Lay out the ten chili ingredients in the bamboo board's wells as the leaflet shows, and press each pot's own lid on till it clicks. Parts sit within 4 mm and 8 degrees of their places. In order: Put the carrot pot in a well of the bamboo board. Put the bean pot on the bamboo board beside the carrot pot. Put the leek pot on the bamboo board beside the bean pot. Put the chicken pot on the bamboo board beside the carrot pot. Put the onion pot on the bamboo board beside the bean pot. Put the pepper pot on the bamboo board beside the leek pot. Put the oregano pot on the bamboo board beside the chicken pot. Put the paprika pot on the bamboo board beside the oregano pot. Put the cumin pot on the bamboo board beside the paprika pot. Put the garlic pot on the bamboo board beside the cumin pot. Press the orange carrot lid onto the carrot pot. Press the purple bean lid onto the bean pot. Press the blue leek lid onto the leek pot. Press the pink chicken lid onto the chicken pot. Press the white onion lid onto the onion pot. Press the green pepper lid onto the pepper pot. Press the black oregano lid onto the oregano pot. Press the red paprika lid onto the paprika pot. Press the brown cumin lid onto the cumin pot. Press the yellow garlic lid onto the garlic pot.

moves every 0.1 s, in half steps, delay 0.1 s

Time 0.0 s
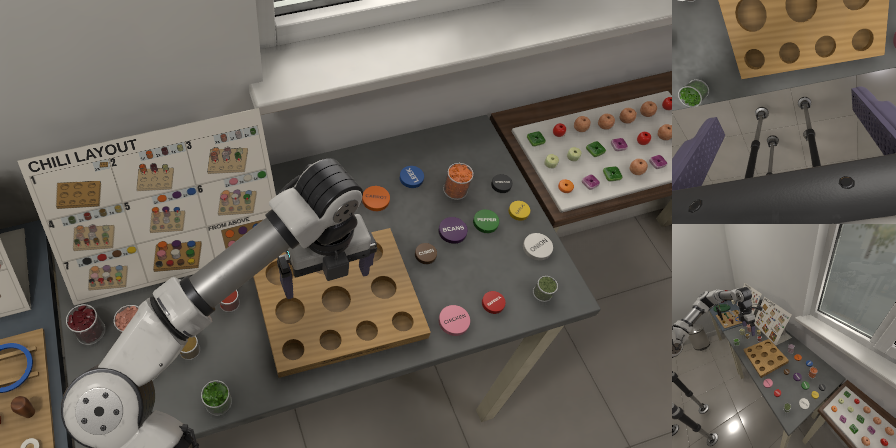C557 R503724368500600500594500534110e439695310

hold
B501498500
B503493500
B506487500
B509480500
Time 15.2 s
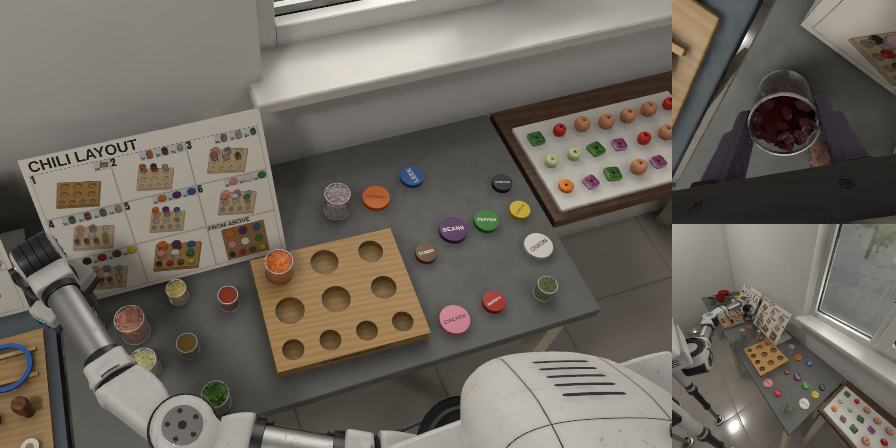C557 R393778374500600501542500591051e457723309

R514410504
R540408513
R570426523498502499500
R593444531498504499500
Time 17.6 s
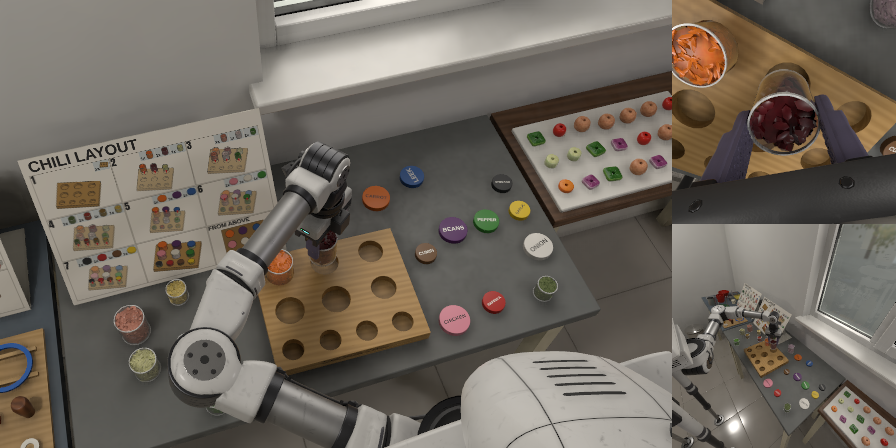C557 R501766409500600500554500584051e463710327

hold
hold
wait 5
R500512500
R500524500
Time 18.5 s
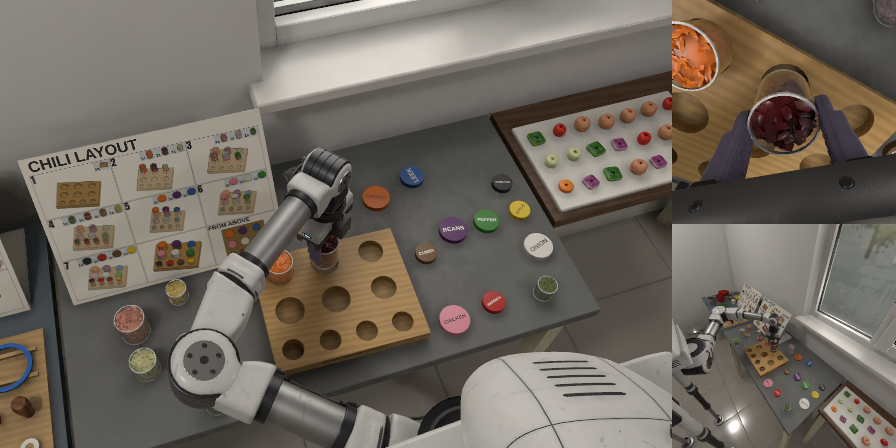C557 R502768409500600501554499584051e462712327

R500532500
R500530500
R502526501
R502520501
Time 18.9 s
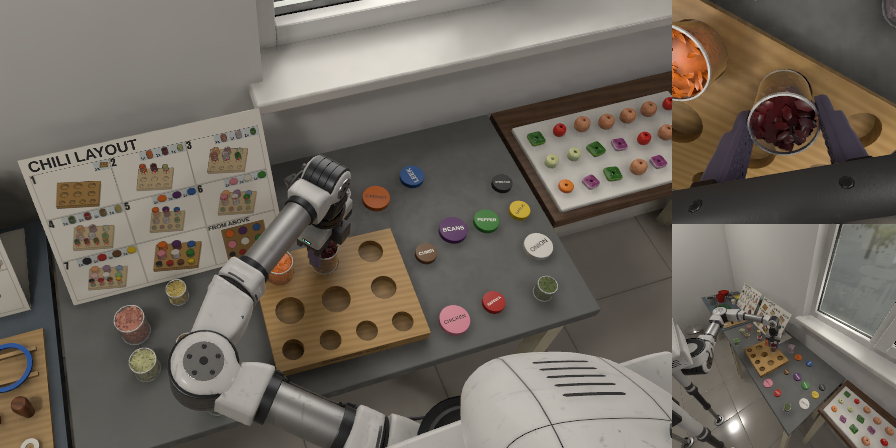C557 R502774409500600501554500584051e462714328

hold
hold
hold
R498500499500500500515
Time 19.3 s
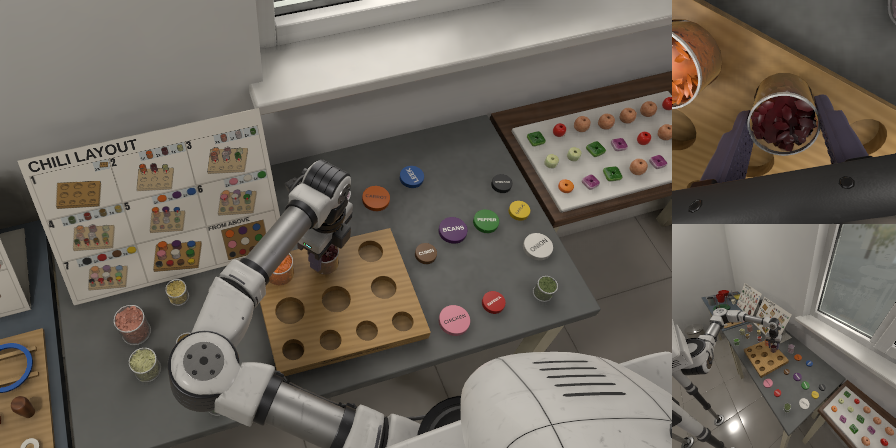C557 R502776409500600501554499584051e462716328

R498500499500500500510
hold
hold
hold
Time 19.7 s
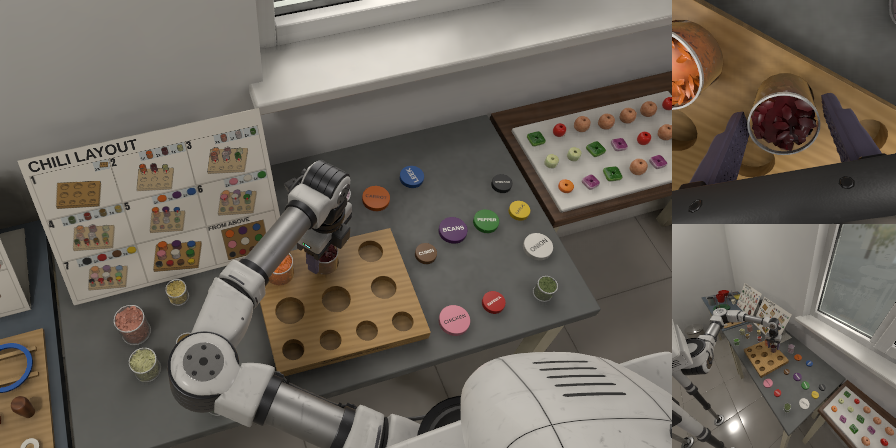C557 R502776409500600501554499584065e462716328

hold
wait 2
R500482500
R500462500
R498438499
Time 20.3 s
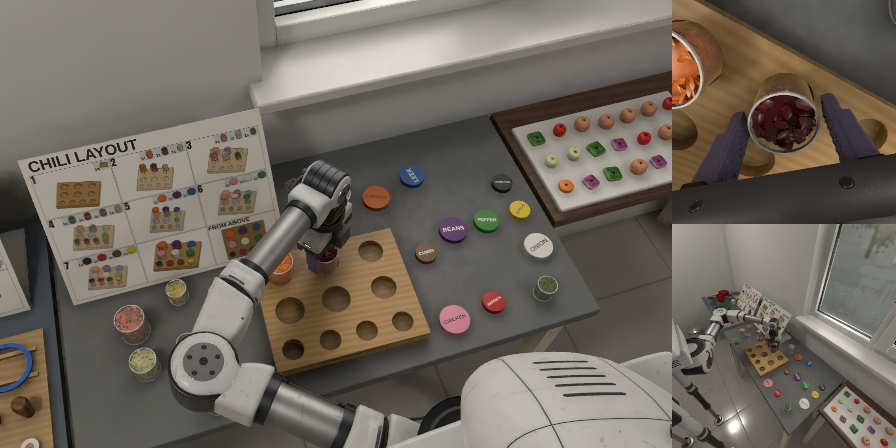C557 R502775409500600501554499584061e462715328

R493432495500500500496
R466448477500502500500
R438474456
R416492443498504499500
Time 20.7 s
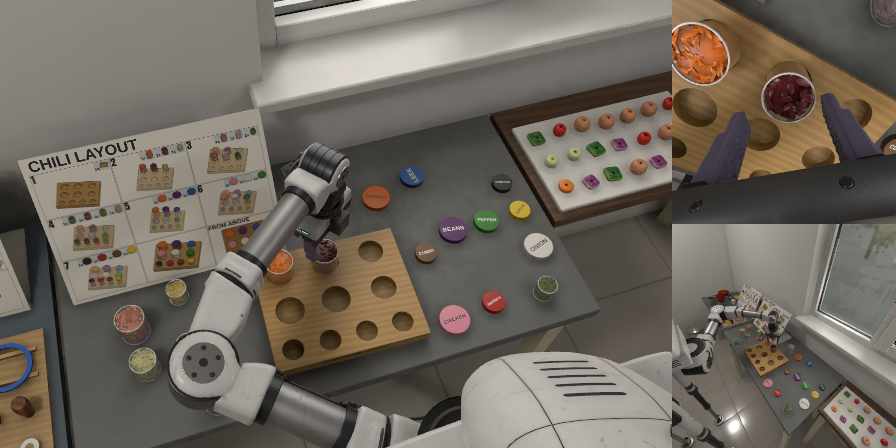C557 R499763408500600501554499584061e462709325

R409500438498504499500
R405506436500504500500
R404510435500504500500
R405510436500506500500
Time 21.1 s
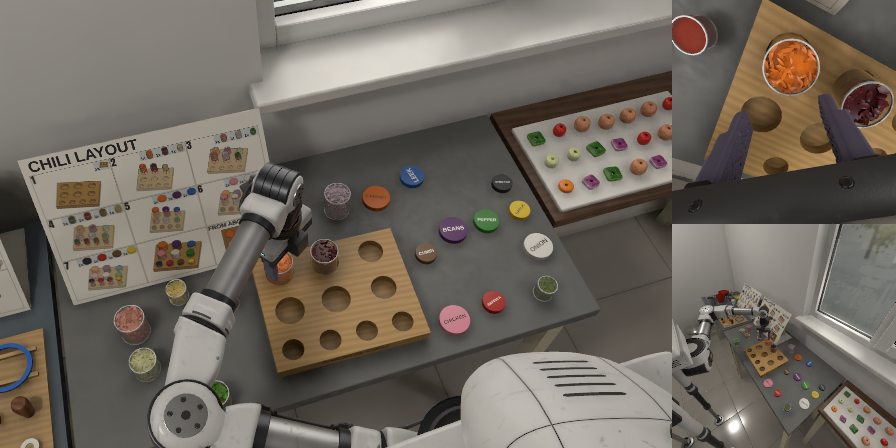C557 R481763395500600501556499583057e458711307

R405512436
R405512436499504502500
R405514436499504502500
R405516436499506502500
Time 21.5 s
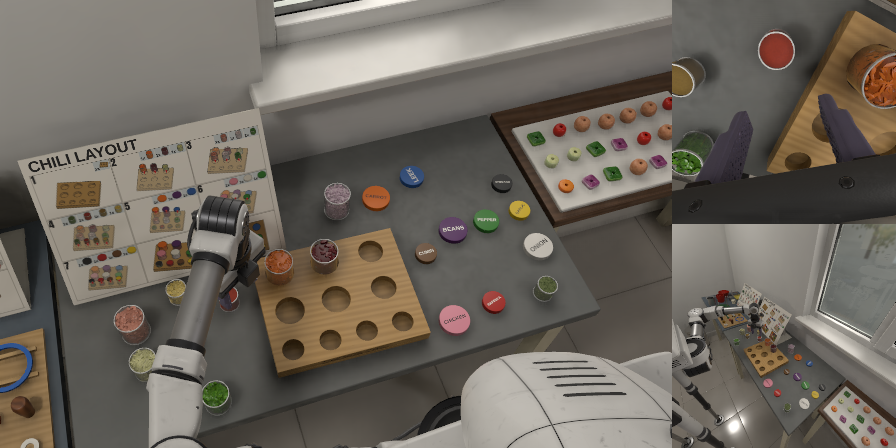C557 R461765382500600501559499581057e458714291

R405516436
R405518436500504500500
R407520437500504500500
R408524439500504500500
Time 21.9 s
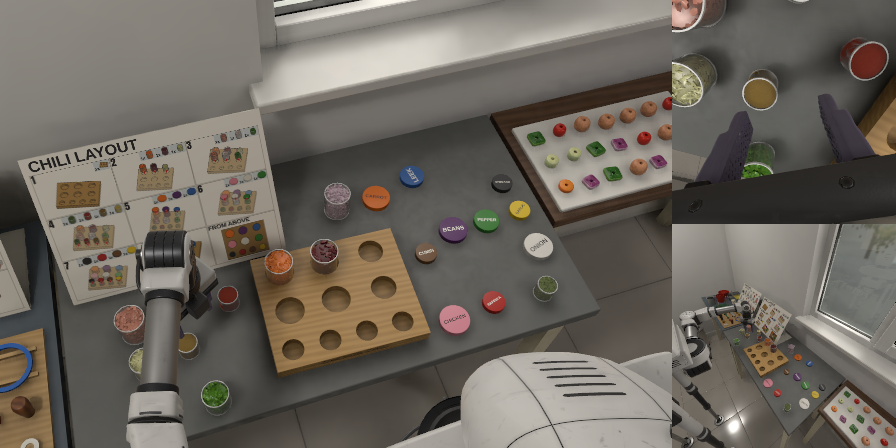C557 R442768369500600501562499579057e459718280

R414526442499504502500
R434526455
R456522470500502500500
R479514487
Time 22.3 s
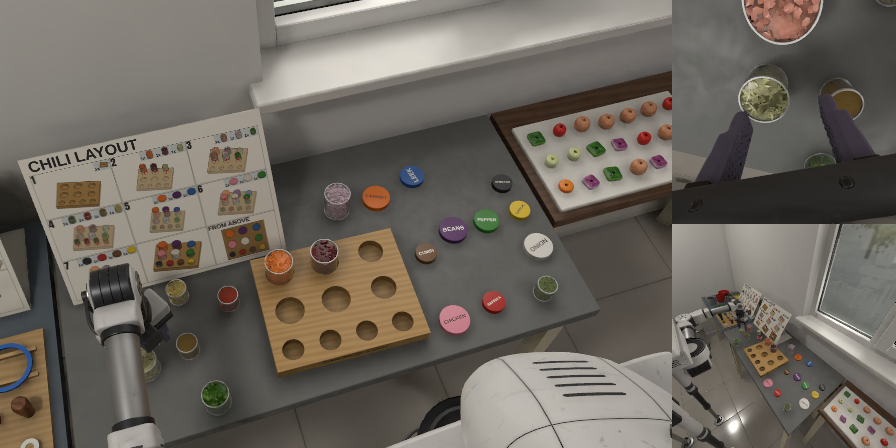C557 R425774357500600501564499577057e460721274

hold
R500500500499500502500
hold
R502502501
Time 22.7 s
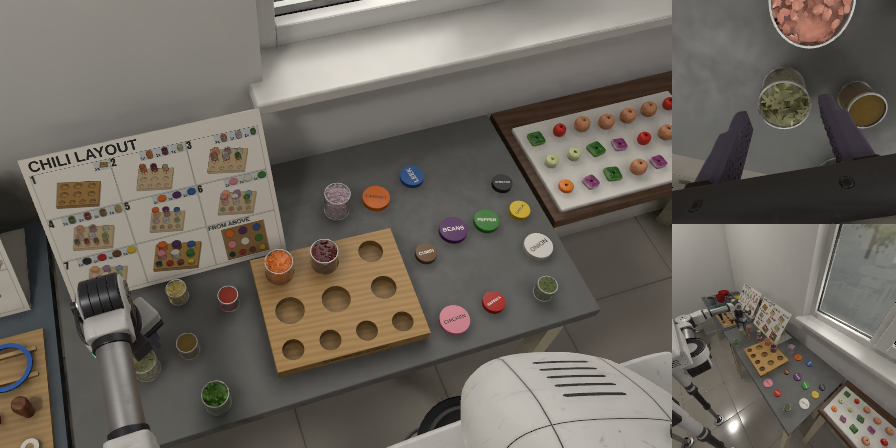C557 R422775355500600501564499576057e461722273

R502514501
R500526500
R500532500
R500532500
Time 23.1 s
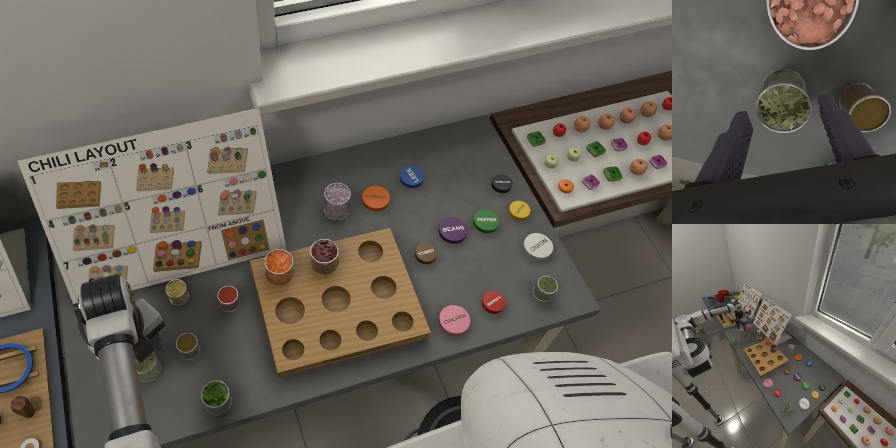C557 R422778355500600500564500576057e461723273

R500524500
R500516500
hold
hold
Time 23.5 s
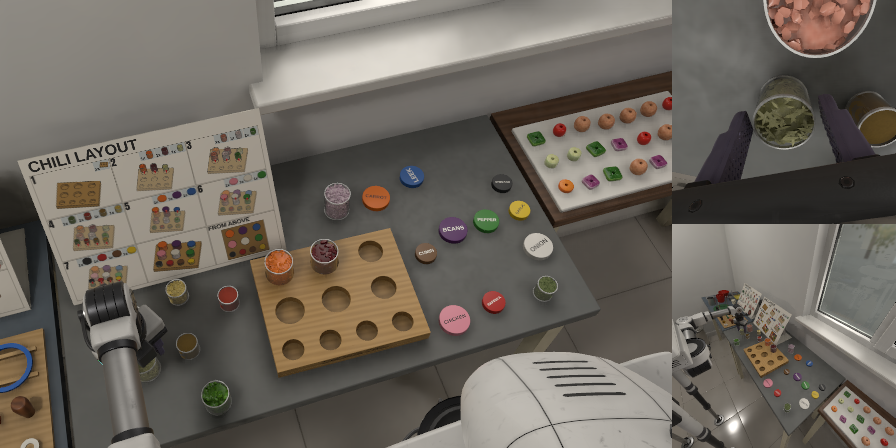C557 R422783355500600500564500576057e460725273

hold
R500500500500500500480
hold
hold
hold
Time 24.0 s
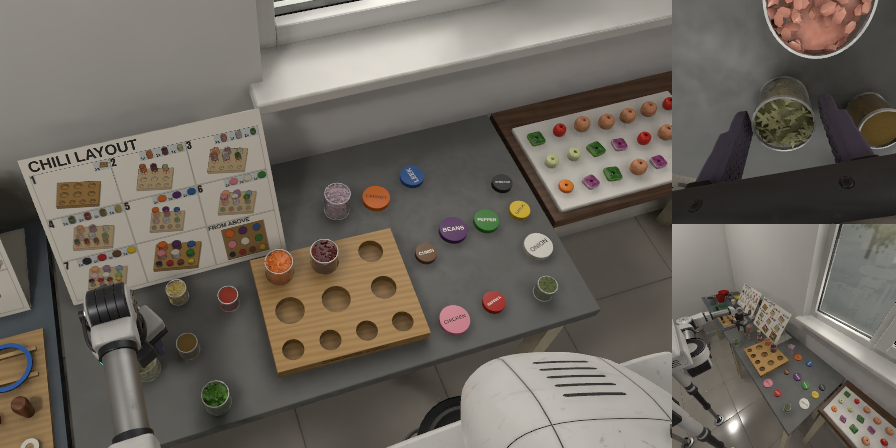C557 R422783355500600500564500576049e460726273

hold
hold
R500500500500500500491
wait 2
R500482500
R502462501
R514442508
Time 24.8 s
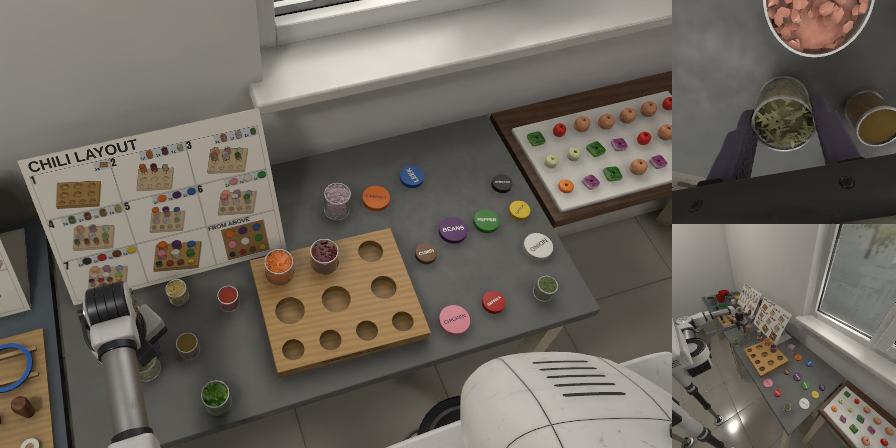C557 R422781356500600500564500576045e460725273

R532436518
R557440535
R578450546
R592460554
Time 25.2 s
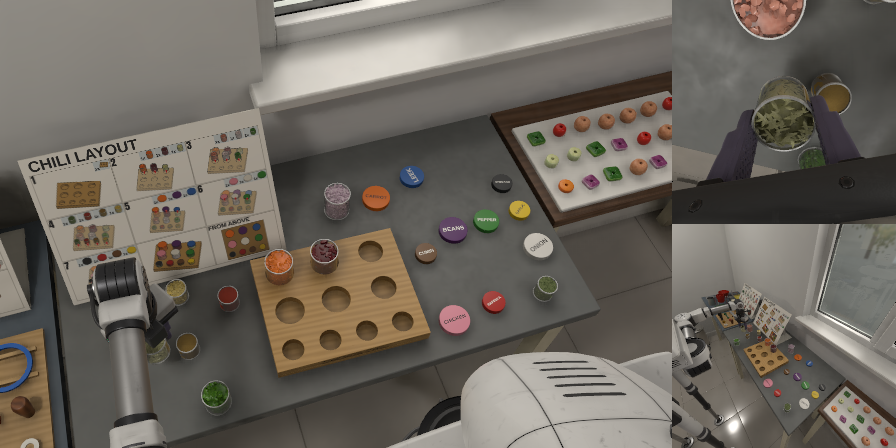C557 R431769360500600501564500577045e461719274

R594466555
R595470558
R597474558
R599478557
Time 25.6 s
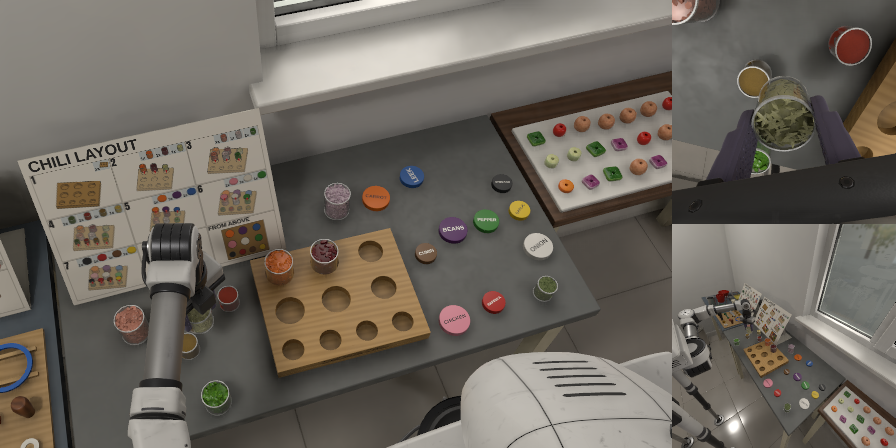C557 R450762372500600500564500576045e460714281

R598480557
R597482558
R599484559
R599488557
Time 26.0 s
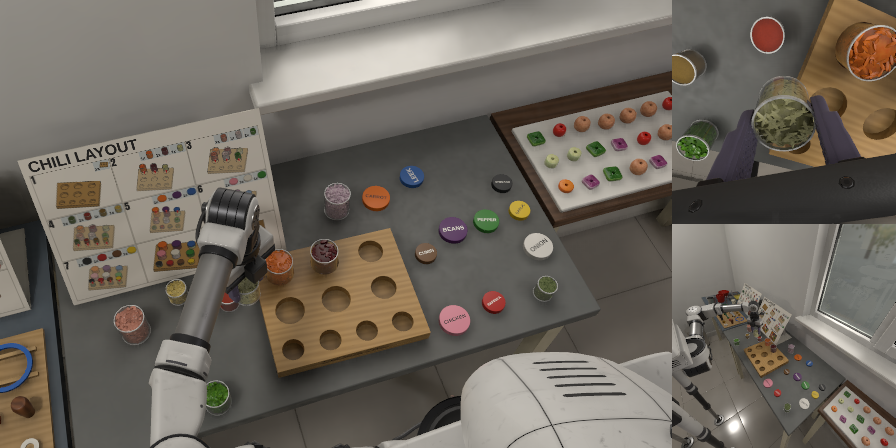C557 R470758384500600500564500577045e459710293

R597490558
R599494559
R599498559
R599502559
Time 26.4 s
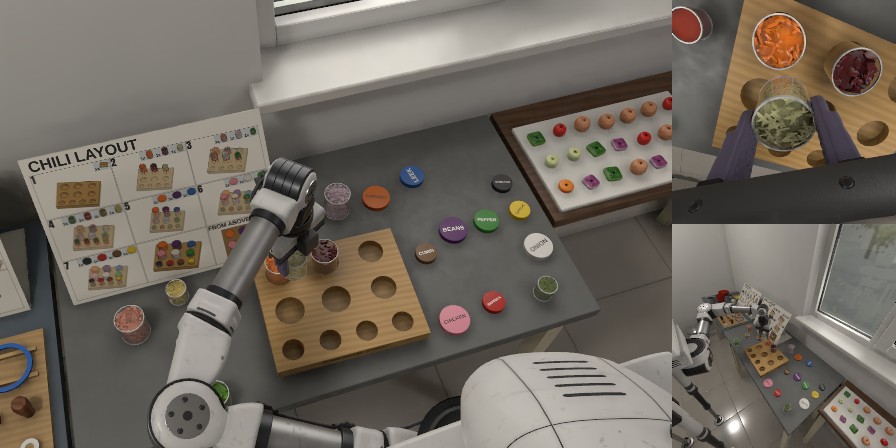C557 R491756396500600500564500576045e460706309

R599506559
R599516557
R596526556
R587542552
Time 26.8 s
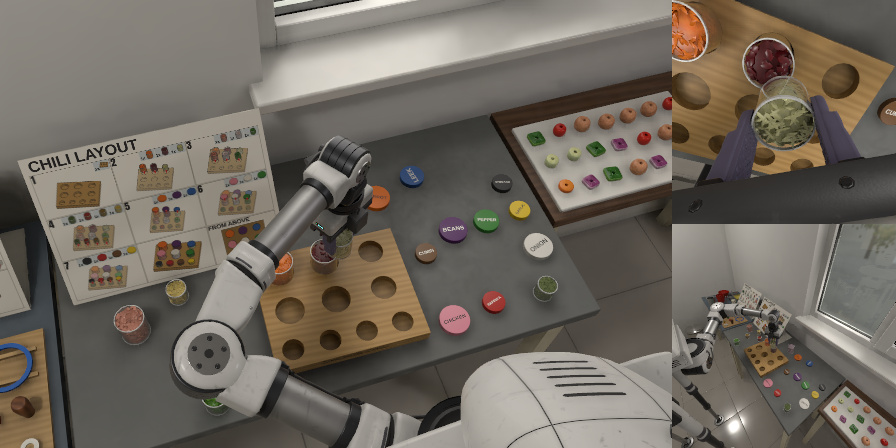C557 R511759408500600500564500576045e464704328

R574556545
R548558529
R522546514
R505526504
